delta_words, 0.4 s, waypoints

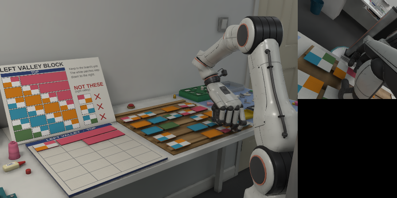R 324 466 1105, -1 100 1, 57 1 -82, 27, tips 23 33 155, 24 100 157, 9 62 105, -14 57 94, -30 56 84. Base. Camera 479, 1 30 96, 100 -2 0

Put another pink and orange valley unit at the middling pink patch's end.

R down 4 tipaway 0 close 3t500501502i501496499m500500497r500500498l500500498 B500500500
